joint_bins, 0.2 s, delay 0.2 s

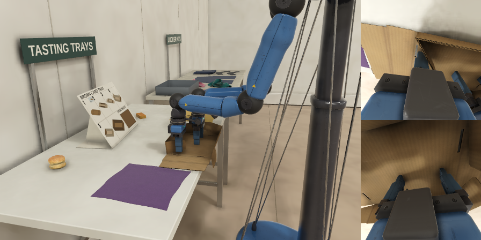R joints -23 7 84 0 -91 21, 446 -58 15, 0 0 -100, 5 -100 0, 94. L joints -12 11 80 0 -92 15, 493 127 26, 0 1 -100, 5 -100 -1, 0. Torso joints 781. Base. Camera 114 1313 531, 28 -92 -28, -96 -29 -2

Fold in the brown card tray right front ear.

128 128 128 128 128 128 255 126 133 121 129 131 130 0 128 128 128 128
